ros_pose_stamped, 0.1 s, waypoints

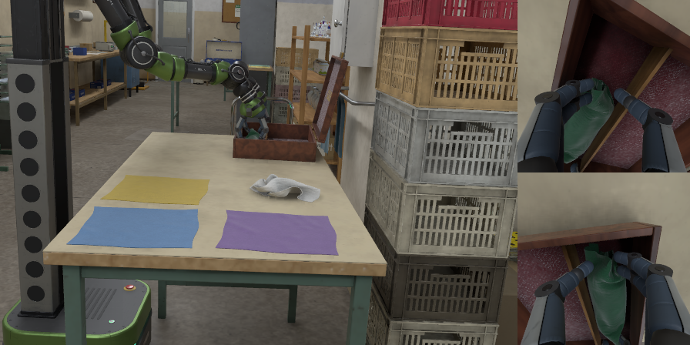R 616 32 905, 0 1 -100, -100 4 0, 31, tips 0 -24 146, 12 22 147, -12 27 146. L 622 268 906, 0 0 -100, 95 31 0, 29, tips 0 24 146, 12 -22 147, -12 -24 147. Base. Camera 658 -1931 1286, 0 97 -25, 100 2 5
right_pose: {position: {x: 0.6164, y: 0.0319, z: 0.9045}, orientation: {x: -0.692, y: 0.722, z: 0.002, w: 0.002}}
right_gripper: {position: 0.0310}
right_thumb: {thumb_x: 0.0000, thumb_y: -0.0236, thumb_z: 0.1456}
right_index: {index_x: 0.0115, index_y: 0.0221, index_z: 0.1465}
right_middle: {middle_x: -0.0115, middle_y: 0.0269, middle_z: 0.1465}
left_pose: {position: {x: 0.6222, y: 0.2684, z: 0.9056}, orientation: {x: 0.589, y: 0.808, z: 0.001, w: 0.002}}
left_gripper: {position: 0.0294}
left_thumb: {thumb_x: 0.0000, thumb_y: 0.0236, thumb_z: 0.1456}
left_index: {index_x: 0.0115, index_y: -0.0223, index_z: 0.1467}
left_middle: {middle_x: -0.0115, middle_y: -0.0236, middle_z: 0.1469}
base: {forward: 0.0000, left: 0.0000, turn_left: 0.000}

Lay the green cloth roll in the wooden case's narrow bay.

right_pose: {position: {x: 0.6149, y: 0.0280, z: 0.9341}, orientation: {x: -0.692, y: 0.722, z: 0.002, w: 0.002}}
right_gripper: {position: 0.0348}
right_thumb: {thumb_x: 0.0000, thumb_y: -0.0262, thumb_z: 0.1455}
right_index: {index_x: 0.0115, index_y: 0.0247, index_z: 0.1465}
right_middle: {middle_x: -0.0115, middle_y: 0.0257, middle_z: 0.1465}
left_pose: {position: {x: 0.6212, y: 0.2765, z: 0.9343}, orientation: {x: 0.592, y: 0.806, z: 0.000, w: -0.001}}
left_gripper: {position: 0.0330}
left_thumb: {thumb_x: 0.0000, thumb_y: 0.0259, thumb_z: 0.1456}
left_index: {index_x: 0.0115, index_y: -0.0246, index_z: 0.1467}
left_middle: {middle_x: -0.0115, middle_y: -0.0247, middle_z: 0.1470}
base: {forward: 0.0000, left: -0.0001, turn_left: 0.000}
